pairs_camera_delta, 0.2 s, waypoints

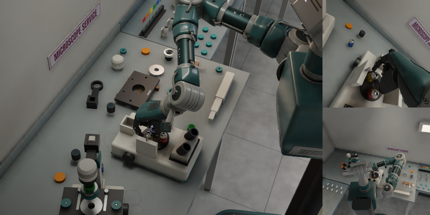R -39 79 1398, -3 67 74, -92 -31 24, 12, tips 9 28 123, 23 66 125, 7 45 69, -10 42 62, -22 40 56. Base. Camera 1186, 5 -68 -73

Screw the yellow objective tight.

position x=+0 y=+0 z=+0 grip=-11 thumb thumb_x=-7 thumb_y=+8 thumb_z=+0 index index_x=+7 index_y=-8 index_z=-1 middle middle_x=+0 middle_y=+0 middle_z=-1 little little_x=+1 little_y=+0 little_z=-1 | base forward=+0 left=+0 turn_left=+0.0
